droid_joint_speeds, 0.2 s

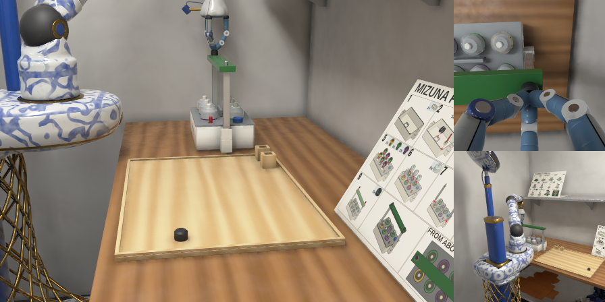R joints -54 46 -34 62 24 78 -33, 519 349 278, 1 1 -100, 54 84 1, 0, tips 0 -7 146, 6 3 147, -5 3 147. Torso joints 586. Base. Camera 315 -1283 394, 14 95 -28, 99 -15 0

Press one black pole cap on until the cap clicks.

[-0.01, -0.03, 0.00, -0.01, -0.01, 0.03, 0.01, 1.00, 0.000, 0.013, -0.007, -0.013, -0.007, -0.009, 0.017, -0.006, -0.007, -0.001, 0.000, 0.000, 0.00]
